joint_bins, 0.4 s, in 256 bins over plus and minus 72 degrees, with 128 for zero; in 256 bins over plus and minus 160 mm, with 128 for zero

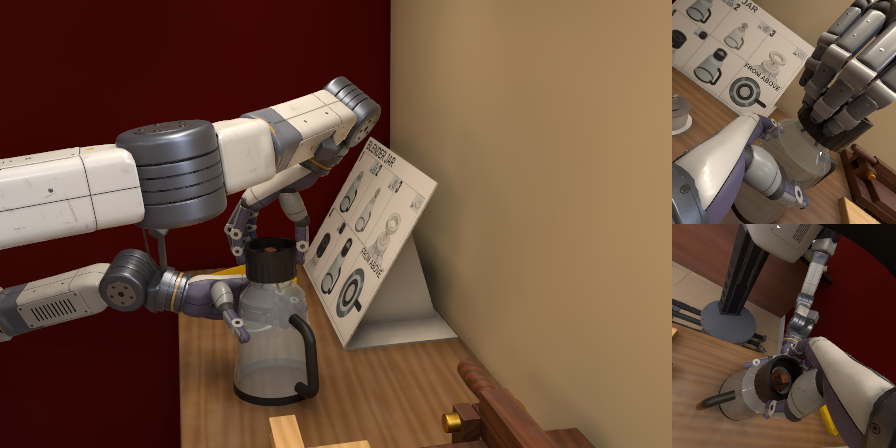R joints 96 28 -94 47 130 -106 -108, 604 -217 200, 1 0 -100, -69 73 0, 63, tips 16 9 125, 21 88 125, 4 87 125, -13 80 122, -27 82 109. L joints 34 -2 -48 83 10 -34 92, 605 -211 97, 14 -93 -34, -99 -15 -1, 96, tips 15 12 123, 21 -100 126, 4 -100 126, -13 -101 122, -28 -105 101. Torso joints 623. Base. Camera 12 -1028 541, 63 72 -29, 75 -66 -2

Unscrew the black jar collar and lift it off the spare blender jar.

128 127 128 126 128 126 126 170 128 102 132 129 145 129 128 138 130 128 128 128 128 129 128 128 128 128 128 128 128 128 219 128 128 128 128 128 128 128 128 128 128 128 128 128 128 128 128 128 128 128
